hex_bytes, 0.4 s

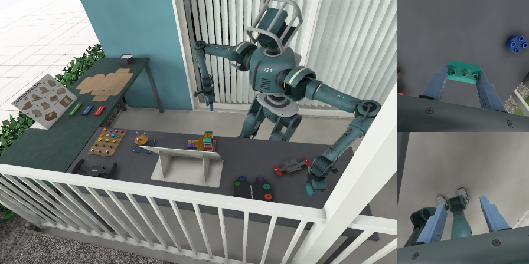R -52 1012 1233, 0 100 0, -40 0 92, 56. L 423 1051 570, 0 100 -1, -8 -1 -100, 46. Base. Camera 1129, -9 71 70, 99 13 0

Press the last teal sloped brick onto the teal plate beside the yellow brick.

8008008008008008007E942B55275C7FF808AE0AB0800800800
